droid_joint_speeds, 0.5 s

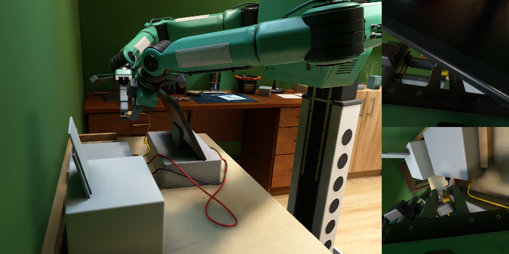R joints 79 49 -97 96 -62 27 -135, 664 -126 152, 31 76 -57, -22 -53 -82, 28. L joints 84 17 -98 82 -80 44 -138, 643 -109 150, 8 -62 -78, 31 76 -57, 14. Torso joints 685. Camera 988 694 372, -53 -80 -28, -84 55 4

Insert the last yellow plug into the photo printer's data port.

[0.02, 0.10, 0.03, 0.07, 0.02, 0.06, -0.02, 0.75, 0.01, 0.04, 0.01, 0.02, 0.02, 0.03, -0.03, 1.00, 0.000]
